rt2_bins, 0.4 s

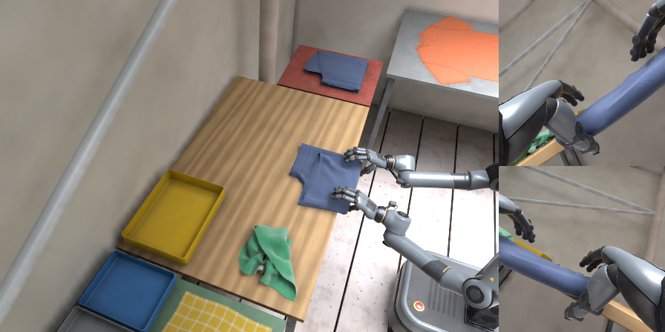R 615 -80 8, 78 36 -51, 52 8 85, 83, tips 17 -3 123, 28 96 125, 6 96 124, -17 97 121. L 612 104 7, 85 -4 -53, -53 1 -85, 84, tips 16 4 124, 28 -96 125, 6 -97 125, -17 -97 121. Base. Camera 579 1070 1234, 26 -60 -75, -92 -40 0

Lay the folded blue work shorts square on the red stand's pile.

0 134 128 128 128 128 128 37 128 128 128 128 128 128 128 128 128 128 128 128 134 128 128 128 128 128 34 128 128 128 128 128 128 128 128 128 128 128 128 128 128 128
